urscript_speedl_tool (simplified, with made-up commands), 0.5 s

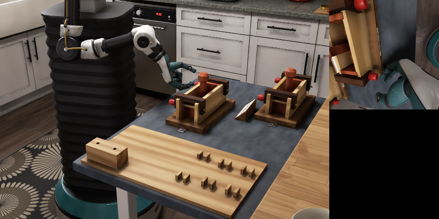R 91 551 1418, 96 24 14, -20 94 -27, 33, tips 15 23 125, 24 71 126, 6 71 126, -10 40 66, -21 39 60. Base. Camera 638, -1 43 90, 100 1 0

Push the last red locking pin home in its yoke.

speedl(in_tool([-0.034, -0.082, -0.083, 0.00, 0.00, 0.00]), a=5)
rq_move(166)
set_thumb([0.000, 0.000, 0.000])
set_index([0.000, -0.003, 0.000])
set_middle([0.000, 0.000, 0.000])
set_ring([0.000, 0.000, 0.000])
set_little([0.000, 0.000, 0.000])
set_base([0.000, 0.000, 0.000])
